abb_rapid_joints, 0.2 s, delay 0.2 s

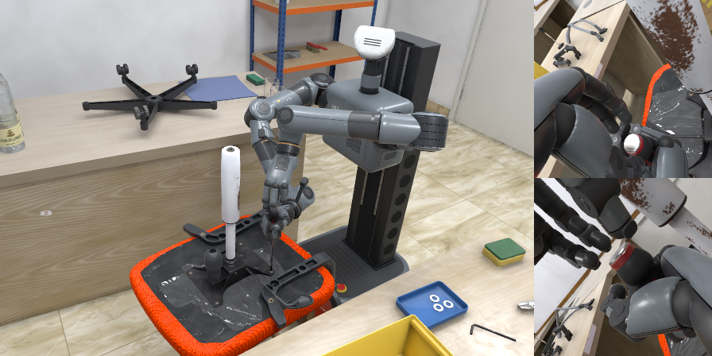R joints 88 14 -109 84 -19 -63 -139, 572 266 812, 39 92 -1, 92 -39 -1, 0, tips 38 60 104, 24 38 67, 6 38 67, -13 37 59. L joints 112 75 -96 105 -101 87 -88, 553 207 882, 0 1 -100, -74 -67 -1, 37, tips 17 -20 123, 26 -74 125, 6 -74 125, -13 -40 66. Torso joints 423. Camera 1092 1025 1584, -45 -71 -54, -86 52 3
T_ROB_R: MoveAbsJ [87.8,13.8,-108.8,83.7,-19.4,-63.4,-139.3], vmax, fine, tool0;
T_ROB_R: g_MoveTo 0.0;
T_ROB_R: Set_thumb [37.8,60.2,103.9];
T_ROB_R: Set_index [24.3,38.3,67.4];
T_ROB_R: Set_middle [5.6,37.7,67.2];
T_ROB_R: Set_ring [-13.0,37.2,58.7];
T_ROB_L: MoveAbsJ [111.8,75.2,-95.9,105.1,-101.4,87.4,-87.6], vmax, fine, tool0;
T_ROB_L: g_MoveTo 37.2;
T_ROB_L: Set_thumb [17.2,-20.1,123.2];
T_ROB_L: Set_index [26.0,-74.1,124.6];
T_ROB_L: Set_middle [5.6,-73.5,124.7];
T_ROB_L: Set_ring [-13.1,-40.2,66.4];
Set_torso [423.4];

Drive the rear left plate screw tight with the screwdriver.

T_ROB_R: MoveAbsJ [87.4,13.5,-109.3,82.8,-20.8,-63.4,-138.2], vmax, fine, tool0;
T_ROB_R: Set_thumb [36.8,63.3,102.0];
T_ROB_R: Set_index [25.3,44.5,56.6];
T_ROB_R: Set_middle [5.6,45.6,59.5];
T_ROB_R: Set_ring [-14.0,44.0,55.5];
T_ROB_L: MoveAbsJ [111.7,73.6,-96.1,103.8,-101.1,89.7,-84.2], vmax, fine, tool0;
T_ROB_L: g_MoveTo 37.0;
T_ROB_L: Set_thumb [17.2,-19.7,123.3];
T_ROB_L: Set_index [25.9,-74.5,124.5];
T_ROB_L: Set_middle [5.6,-72.5,124.7];
T_ROB_L: Set_ring [-13.1,-40.1,65.8];
